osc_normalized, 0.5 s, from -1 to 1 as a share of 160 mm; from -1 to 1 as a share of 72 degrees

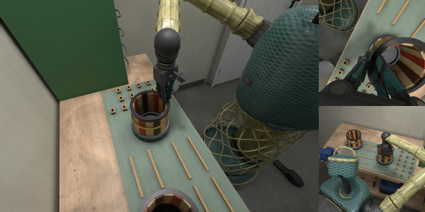R 626 94 182, 0 0 -100, 84 54 0, 16. Base. Camera 691 562 653, -6 -65 -76, -100 8 1

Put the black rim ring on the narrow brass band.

[-0.003, 0.001, 0.012, 0.000, 0.000, 0.000, 0.45, 0.000, 0.000, 0.000]
